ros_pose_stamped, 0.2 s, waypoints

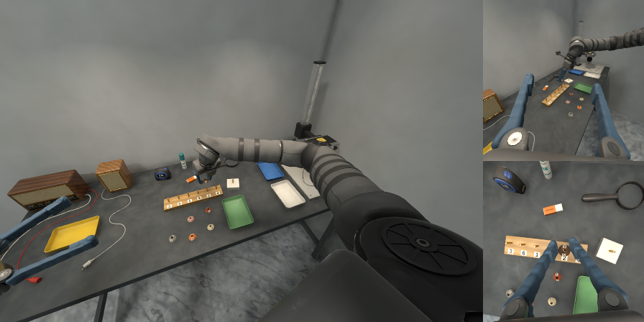R 638 -209 99, 44 1 -90, 3 -100 0, 25. L 481 149 285, 34 -94 -7, -93 -32 -18, 124. Camera 92 -47 638, 65 -43 -63, -55 -84 0
right_pose: {position: {x: 0.6380, y: -0.2089, z: 0.0992}, orientation: {x: -0.974, y: -0.017, z: -0.224, w: 0.002}}
right_gripper: {position: 0.0247}
left_pose: {position: {x: 0.4809, y: 0.1493, z: 0.2852}, orientation: {x: 0.557, y: -0.474, z: 0.592, w: 0.338}}
left_gripper: {position: 0.1240}

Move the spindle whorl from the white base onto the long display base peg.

right_pose: {position: {x: 0.6443, y: -0.1706, z: 0.0842}, orientation: {x: -0.972, y: -0.059, z: -0.226, w: 0.015}}
right_gripper: {position: 0.0232}
left_pose: {position: {x: 0.4809, y: 0.1494, z: 0.2852}, orientation: {x: 0.557, y: -0.474, z: 0.592, w: 0.339}}
